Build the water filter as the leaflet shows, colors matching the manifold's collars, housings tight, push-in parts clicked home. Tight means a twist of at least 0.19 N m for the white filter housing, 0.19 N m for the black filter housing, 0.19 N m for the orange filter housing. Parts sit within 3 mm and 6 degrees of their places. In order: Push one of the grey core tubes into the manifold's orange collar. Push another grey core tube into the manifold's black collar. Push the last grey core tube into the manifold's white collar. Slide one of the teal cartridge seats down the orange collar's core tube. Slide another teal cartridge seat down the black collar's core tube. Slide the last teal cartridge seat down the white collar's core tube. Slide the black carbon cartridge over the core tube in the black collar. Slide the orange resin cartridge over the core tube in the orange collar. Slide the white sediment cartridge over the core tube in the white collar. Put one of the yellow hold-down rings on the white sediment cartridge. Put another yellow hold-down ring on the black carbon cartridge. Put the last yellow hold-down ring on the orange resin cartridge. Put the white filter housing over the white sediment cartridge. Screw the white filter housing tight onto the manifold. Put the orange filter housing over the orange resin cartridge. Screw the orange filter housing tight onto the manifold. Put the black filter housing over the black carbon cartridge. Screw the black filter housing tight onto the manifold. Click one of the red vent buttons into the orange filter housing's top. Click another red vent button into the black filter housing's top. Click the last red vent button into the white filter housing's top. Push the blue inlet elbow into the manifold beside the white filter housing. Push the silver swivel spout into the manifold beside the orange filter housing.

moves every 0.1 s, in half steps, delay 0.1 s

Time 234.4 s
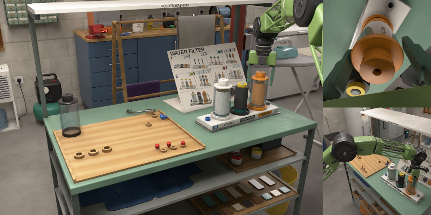C521 R609609595500600501598500482085e609514484

R498500500500418498500
R500500500498418500500
R502500500498418500500
R500500500500418500500
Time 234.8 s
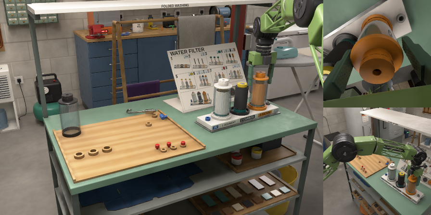C521 R609609596500600500591500542085e609514484

R498500500500418500500
R500500500500418498500
R500500500500418498500
R500498500500418500500
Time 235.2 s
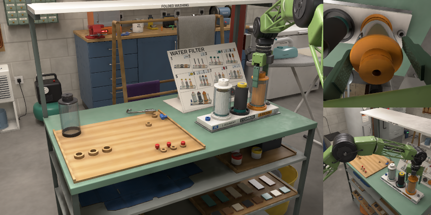C521 R609609596501600501557499582085e609514484

R500500500500418500500
R500502500500416500500
R500500500500416500500
R500500500500418500500
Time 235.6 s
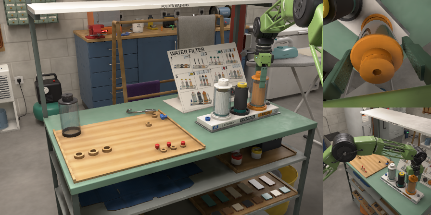C521 R608609595500600501498499600085e609514484

R500500500500418498500
R500500500500422498500
R500500500500450500500
R500500500500480500500
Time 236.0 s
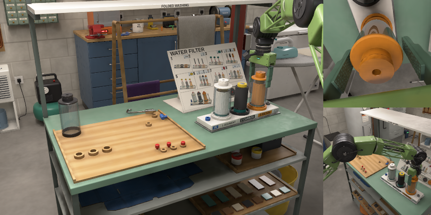C521 R609609596500600501444500583085e609514484

hold
R500500500500500500476
R500500500
hold
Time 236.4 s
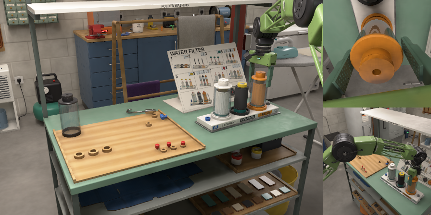C521 R609609595500600501441500581077e609514484

hold
hold
hold
R500502500500536500500
R500502500500570500500
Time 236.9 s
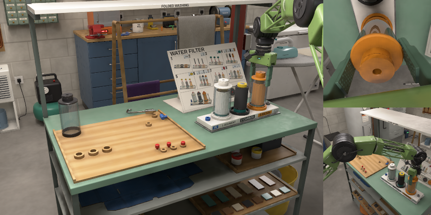C521 R609609595500600501441500581073e609514484

R500502500500582500500
R500502500500582502500
R498502500500584502500
R498502502500584502500
